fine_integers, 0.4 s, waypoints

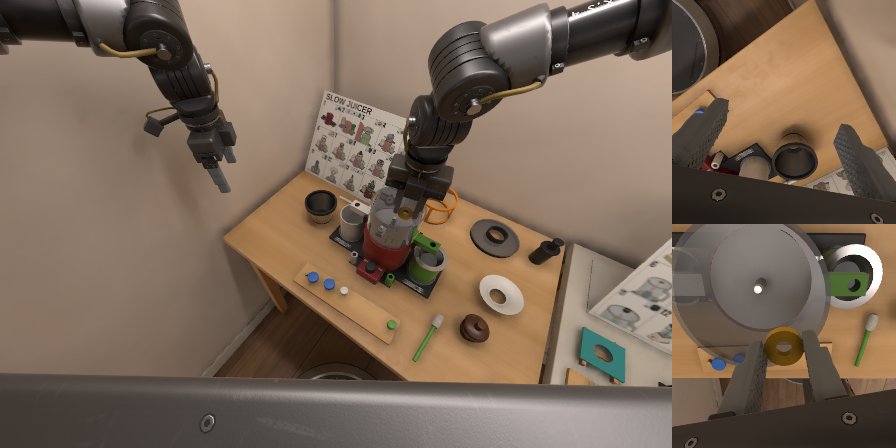R 472 -148 260, -1 0 -100, -37 -93 0, 31. L 549 259 293, 1 0 -100, 99 14 1, 90. Base. Head 1 53. Camera 124 1 670, 60 1 -80, 2 -100 0
47188,-14762,25992,30837,-5900,-74,3110,54940,25850,29330,20565,23681,56,8958,0,0,0,184,9295

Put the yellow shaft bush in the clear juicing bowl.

51267,-14098,20765,30680,-6788,170,2650,54972,25868,29296,20568,23685,40,8958,12,0,0,191,9296
